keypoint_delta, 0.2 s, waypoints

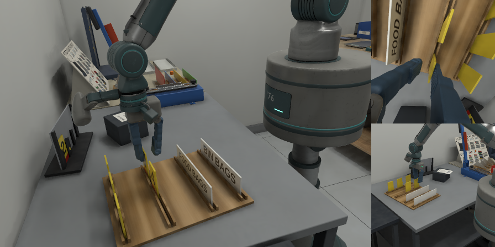R -138 363 591, 0 100 -1, -92 0 -39, 26. Base. Camera 437, -3 43 90, 100 7 0

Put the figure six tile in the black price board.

R500500500482501491519501507 B500500500
